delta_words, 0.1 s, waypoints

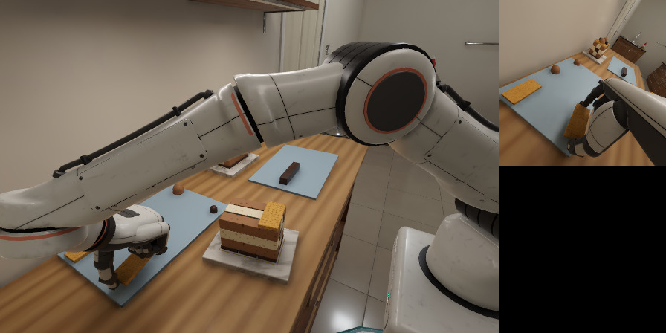R -264 443 385, -15 99 7, 35 -2 94, 59, tips 21 12 177, 22 123 178, 9 62 96, -14 58 86, -30 58 77. Base. Camera 509, 0 47 88, 100 1 0

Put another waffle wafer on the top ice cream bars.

R right 30 up 30 away 10 tipleft 1 close 14t501505499i500495500m500500500r500500500l500500500 B500500500
